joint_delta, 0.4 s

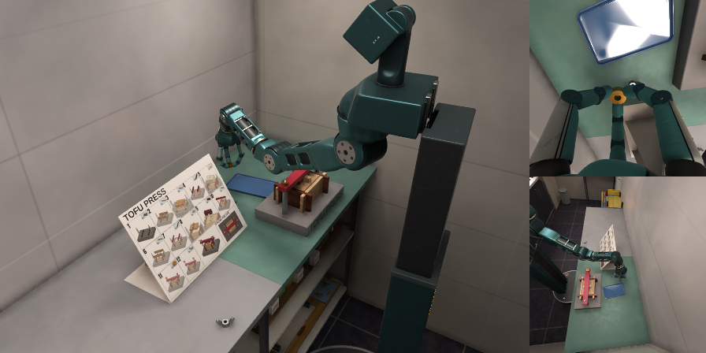R joints 22 56 56 -14 -75 -159, 645 -259 148, -1 1 -100, -72 69 2, 19, tips 0 -18 152, 15 9 151, -16 9 152. Torso joints 684. Base. Camera -171 987 1001, 40 -75 -53, -89 -47 -1

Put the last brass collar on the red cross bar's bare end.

R576443699482349494485t500515493i481489489m520489489
